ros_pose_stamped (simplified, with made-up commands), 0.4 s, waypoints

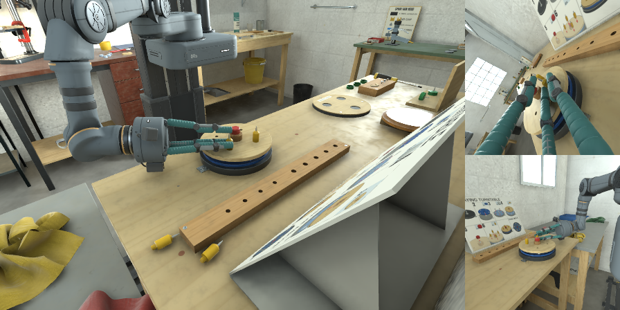R 507 -168 934, 50 86 -10, 84 -51 -21, 27. Base. Camera 911 -472 1213, -66 52 -54, 63 77 -3
pose: {position: {x: 0.5066, y: -0.1684, z: 0.9339}, orientation: {x: -0.679, y: -0.300, z: -0.541, w: 0.395}}
gripper: {position: 0.0266}
base: {forward: 0.0000, left: 0.0000, turn_left: 0.000}

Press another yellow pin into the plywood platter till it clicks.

pose: {position: {x: 0.5006, y: -0.1790, z: 0.9429}, orientation: {x: -0.679, y: -0.300, z: -0.542, w: 0.395}}
base: {forward: 0.0000, left: 0.0001, turn_left: 0.000}
